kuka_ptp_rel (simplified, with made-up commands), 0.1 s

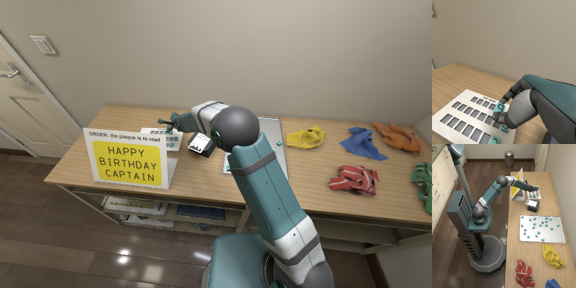R joints -39 46 86 -3 47, 602 492 125, 0 57 -82, 100 6 5, 10, tips 15 29 124, 16 63 126, 6 44 63. Torso joints 620. Base. Camera 16 182 747, 63 7 -77, 12 -99 0

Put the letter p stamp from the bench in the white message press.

PTP_REL {A1 -0.43, A2 4.61, A3 -7.06, A4 1.51, A5 0.42}
GRIP(0.0)
